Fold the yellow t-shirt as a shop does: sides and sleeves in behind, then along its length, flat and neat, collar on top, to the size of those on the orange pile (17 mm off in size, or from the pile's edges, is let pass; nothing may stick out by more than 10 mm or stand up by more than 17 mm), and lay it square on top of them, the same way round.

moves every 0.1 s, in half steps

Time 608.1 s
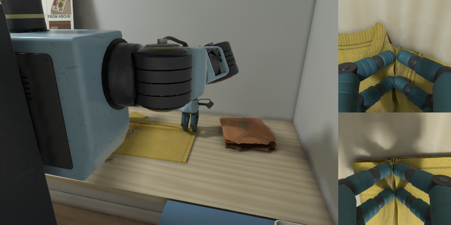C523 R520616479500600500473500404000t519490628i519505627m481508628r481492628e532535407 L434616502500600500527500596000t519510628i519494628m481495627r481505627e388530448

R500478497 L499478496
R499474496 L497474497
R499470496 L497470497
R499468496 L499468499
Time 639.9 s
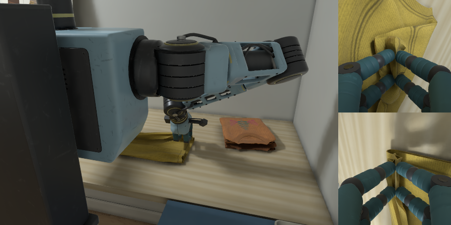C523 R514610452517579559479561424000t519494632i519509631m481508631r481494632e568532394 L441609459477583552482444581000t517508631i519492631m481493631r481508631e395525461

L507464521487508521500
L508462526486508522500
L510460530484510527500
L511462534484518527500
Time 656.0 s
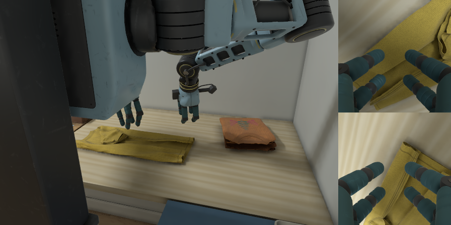C523 R516589450499591542516542411024t519480631i519520631m481520631r481480631e572507386 L467590438505599491442510581024t519520631i519480631m481480631r481519631e393512461

R507508513480464494500 L543516481504478501500
R506506514479462496500 L545514481504476501500
R506508511479462496500 L547514482503476500500
R504510513479462496500 L547516482503476500500
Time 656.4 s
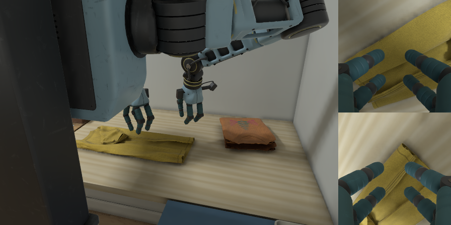C523 R517591453494596528540528413024t519480631i519520631m481520631r481480631e570505388 L476593435505600495430507571024t519520631i519480631m481480631r481519631e403515460

R501510510479460496500 L547516482501476501500
R501512507479460496500 L548516481503476503500
R500512506479460496500 L550514482503476503500
R499512504483460494500 L547514482503476503500
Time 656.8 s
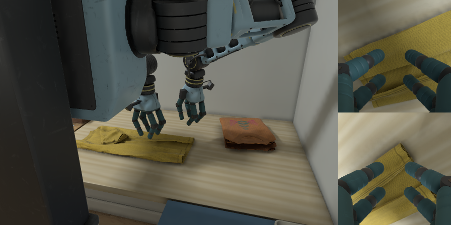C523 R518593454491598515558517420024t519480631i519520631m481520631r481480631e568505394 L483596432503600496422505562024t519520631i519480631m481480631r481519631e413518458

R497510503489460491500 L547512482501476501500e540552478
R494510503494460491500 L544512482503478500500e523604466
R491510503496462490500 L541512485501478501500e513630453
R490512501496464493500 L535516488503478503500e516622445
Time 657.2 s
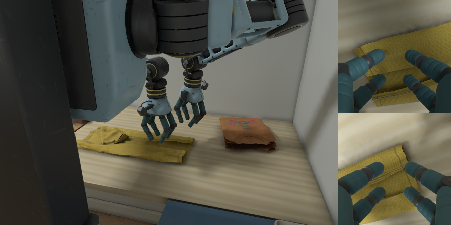C523 R517596455494600507577509437024t519480631i519520631m481520631r481480631e565505398 L493598429502600497413503550024t519520631i519480631m481480631r481519631e418531453

R490512501496466493500 L534516489503478503500e522598442
R493514501496468493500e481500524 L531516489504482501500e526576444
R493514501496470493500 L530514490504484501500e525560445
R493516501497474494500 L526516492503484500500e523546452
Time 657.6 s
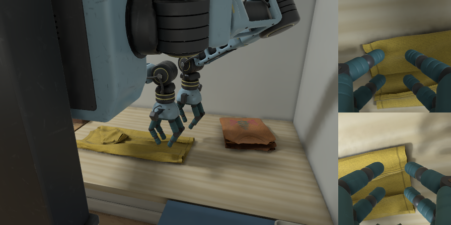C523 R517598455496600503587505451024t519480631i519520631m481520631r481480631e562505402 L498601427500600499409501541024t519520631i519480631m481480631r481519631e423546443

R493516499497476494500 L523516492503486500500e522536456
R494516500497478494500 L520516492503488500500e519526465
R497516500497480494500 L517516492503490500500e519520470
R497518500499482496500 L514518494500490500500e516514476
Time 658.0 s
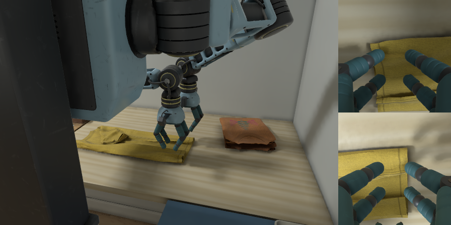C523 R516601455499600501593501464024t519480631i519520631m481520631r481480631e559506405 L502604426500600500406500533024t519520631i519480631m481480631r481519631e426551436

R496522499500486497500 L513518496500492500500e513512479
R499530499500490500500 L513518496500492500500e513508482
R499536499500492500500 L511516497501494499500e511508483
R499528499 L509512497
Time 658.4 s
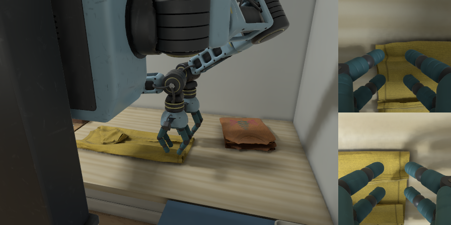C523 R516607455500600500596500471024t519480631i519520631m481520631r481480631e558509407 L505608426499600500404500528024t519520631i519480631m481480631r481519631e429553433

hold
hold
hold
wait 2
R496506501 L497506503
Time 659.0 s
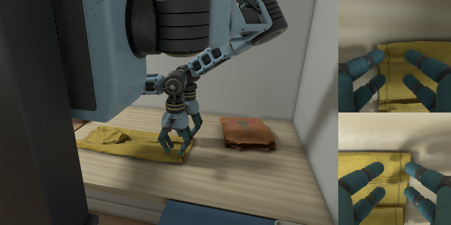C523 R516608455500600501596501472024t519480631i519520631m481520631r481480631e558510407 L505608426500600500404500528024t519520631i519480631m481480631r481519631e429553432

R493514501 L497514506
R493522501 L496522504
R494524500 L497526500
R497524500 L499526499
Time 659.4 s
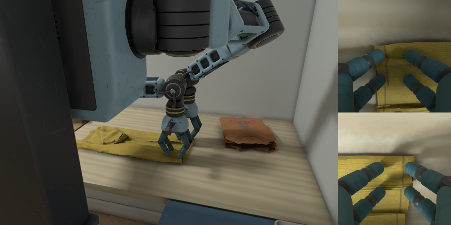C523 R515612456500600500596500472024t519480631i519520631m481520631r481480631e556512408 L505612426500600500404500528024t519520631i519480631m481480631r481519631e429554432

R499522499 L499524499
R499520499 L499518499
R499516499 L497514500
R499510499 L497510500
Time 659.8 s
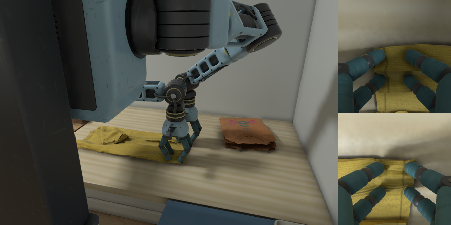C523 R515615456500600501596500472024t519480631i519520631m481520631r481480631e556514409 L505615426500600500404500528024t519520631i519480631m481480631r481519631e429555431

R499506499
R497504497 L497504500r500501500
Rr500501500
Lm500499501
Rm500499500 Lr500501501
hold
Rt500505500i500496500m500495500r500505500 Lt500495500i500505500m500504501r500496501
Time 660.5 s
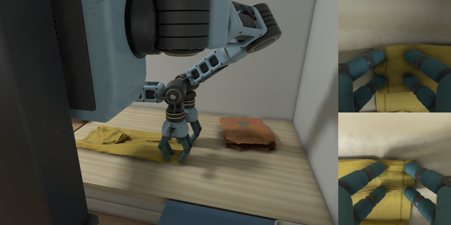C523 R515616456500600501596500472024t519480631i519520631m481520631r481480631e555515409 L505616426500600500404500528024t519520631i519480631m481480631r481520631e429555430

R496502499 L494504500r500495500
R494502500t500505500i500496500 L493504501t500495500i500505500m500505500r500495500
R492502500t500505500i500496500m500496500r500505500 L490504501t500495500i500505500m500506500r500494500
R490502501t500505500i500496500m500496500 L490504501t500495500i500505500m500506500r500495500
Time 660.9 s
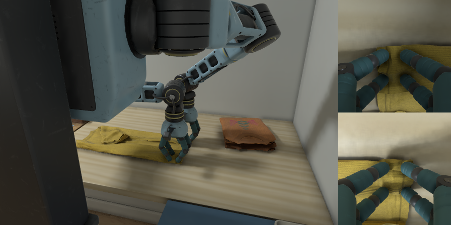C523 R515616456500600501596500472011t519487631i519514631m481516631r481485631e555515409 L505616427501600500404501528011t519513631i519486631m481485631r481514631e428555431

R490502501t500505500i500496500m500495500r500505500 L490504501t500495500i500505500r500494500
R490502501t500505500i500496500m500495500r500505500 L490504501t500495500i500505500m500506500r500494500
R492502500t500505500i500496500m500495500 L490504501t500495500i500506500m500501500r500494500
R492502500t500505500i500496500m500494500r500505500 L489504503t500495500i500506500r500493499
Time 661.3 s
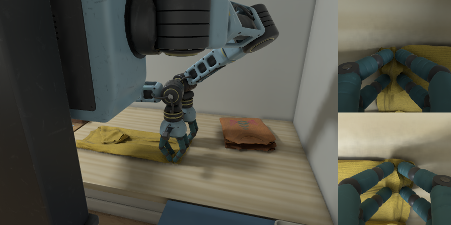C523 R513616456500600500596500472003t519492631i519512631m481514632r481489631e554515410 L504616427501600500404501528001t519508632i519491632m481486632r481510632e427555431

R493504501t500505500i500495500m500496499r500505500 L490504501t500494499i500506499m500500499r500493499
R493504501t500505500i500495500m500498499r500505500 L490504501t500493499i500507499r500493499
R494504500t500506500i500494500r500506500 Lt500497499i500504498r500493499
Ri500493499r500506500 Lt500496498i500505498r500497499
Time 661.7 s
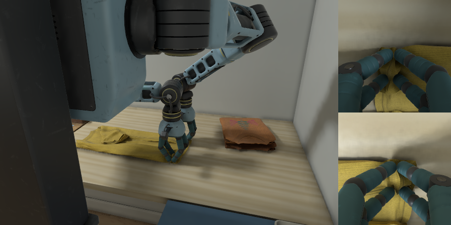C523 R513616456500600500596500472000t519495633i519511633m481513631r481493632e554515410 L503616427501600500404501528000t519507633i519490633m481484632r481505632e426555432

Rt500503499i500497499r500506500 Lt500485492i500523488m500520491r500482489
Rt500503498r500506500 Lt500475484i500537475m500535479r500468476
Rt500516491i500477488m500482492r500517490 L499504499t500468477i500545462m500543468r500460464
Rt500526483i500463475m500467480r500531477 Lm500542469r500461465
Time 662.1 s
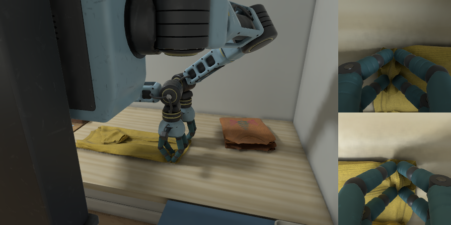C523 R512616457499600500596501472000t519495633i519511633m481512631r481497632e554515410 L503616427500600500404500528000t519507632i519491632m481487630r481504631e426556432

Rt500533476i500454462m500458468r500539464
hold
Rt500533476m500460469
Rr500538465
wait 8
R499498499 L497500500
R499494499 L497496500
R499488499 L496490499
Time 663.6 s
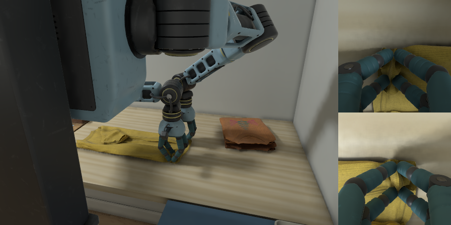C523 R513615456500600501596501472000t519496633i519510633m481511630r481497630e554515410 L503615427500600500404500528000t519507632i519491632m481487630r481504631e426555432

R496484499 L496484499
R493478499 L493476499
R492472500 L492472500
R490468501 L487468501
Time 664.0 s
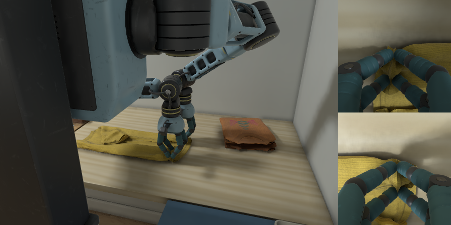C523 R512612457500600501596501472000t519496633i519510633m481511631r481498630e555513410 L502612427500600500404500528000t519507632i519491632m481487630r481504631e425555433

R487466501 L487468501
R486468503 L486468503
R486470503r500537467 L486470503e491502503
R489478500 L489480503
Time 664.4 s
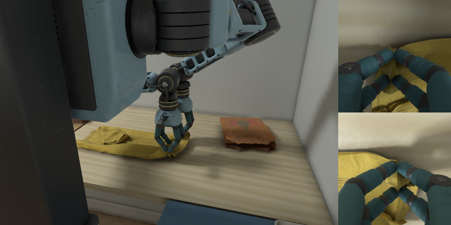C523 R510606457500600501596501472000t519496633i519510633m481511631r481498630e555511410 L500606428500600500404500528000t519507632i519491632m481487630r481504631e424555435

R493488499
hold
hold
hold
hold
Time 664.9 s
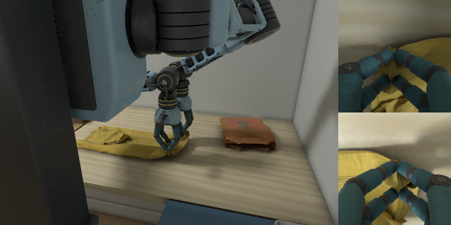C523 R510606457500600501596501472000t519496632i519510633m481511631r481499630e555510410 L500606428500600500404500528000t519507632i519491632m481487630r481504631e423555434

hold
R492490500 L492488500
R486478503 L486478503
R474466505 L476466504e483504505
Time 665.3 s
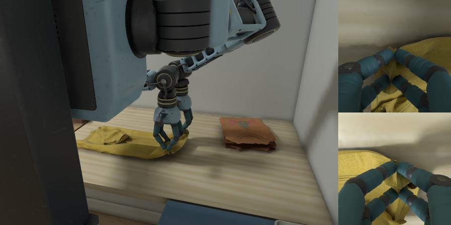C523 R509604457500600501596501472000t519496632i519510633m481511631r481499630e554509410 L499604428500600500404500528000t519507632i519491632m481487630r481504631e422555435

R467458507 L470458507e479508504
R457450508 L460450508e474510505
R449444511 L455446511e470508510
R445444512 L446446514e465506512
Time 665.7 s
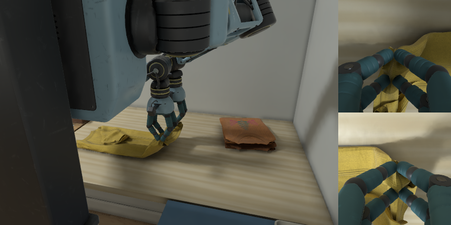C523 R503596459500600501596500472000t519496632i519510633m481511631r481499630e552506412 L493596430501600500404501528000t519507632i519491632m481487630r481504631e418556436

R440448514 L443450514e462504512
R443456514 L443456514e462502512
R446462514 L448464512
R456472509 L456472509
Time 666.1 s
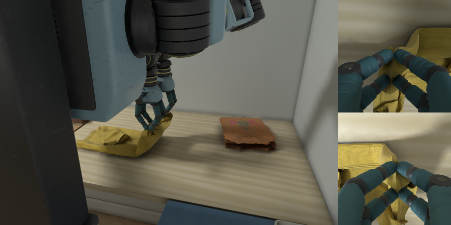C523 R493588462500600501596500472000t519496632i519510633m481511631r481499630e547503416 L484588433501600500404501528000t519507632i519491632m481487630r481504631e411557438

R465478507 L466480508
R479488504 L479488504
hold
hold
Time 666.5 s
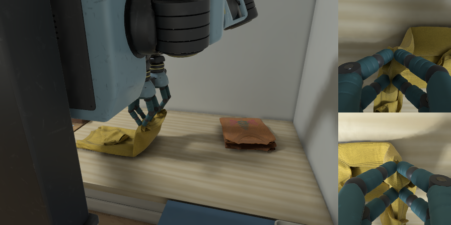C523 R488586463500600501596500472000t519496632i519510633m481511631r481499630e544502418 L479586434500600500404500528000t519507632i519491632m481487630r481504631e408557439

hold
R500498497
hold
hold
hold
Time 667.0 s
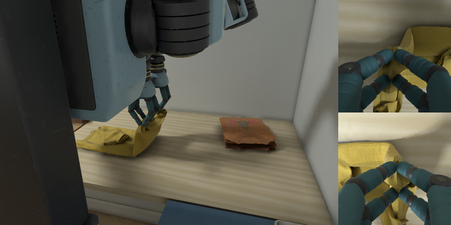C523 R489586463500600501596500472000t519496632i519510633m481511631r481499630e544502418 L479586434500600500404500528000t519507632i519491632m481487630r481504631e408557439

B500504500
B500515500
B500530500
B500544500
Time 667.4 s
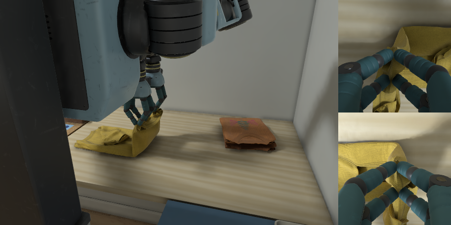C523 R482586465499600501596501472000t519496632i519510633m481511631r481499629e538502420 L473586436499600500404500528000t519507632i519491632m481487630r481504631e402557441

B500553500
B500558500
B500556500
B500550499
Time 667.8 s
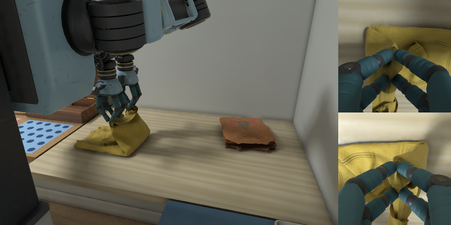C523 R458586472500600500596500472000t519496632i519510633m481511631r481499629e516502426 L448586443500600500404501528000t519507632i519491632m481487630r481504631e380557447

B500538499
B500523500
hold
hold
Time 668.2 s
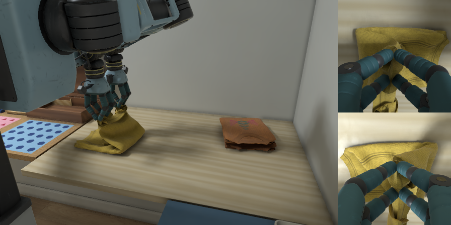C523 R450586474500600500596500472000t519496632i519510633m481511631r481499629e506502429 L441586445501600500404501528000t519507632i519491632m481487630r481504631e370557450

hold
hold
hold
hold
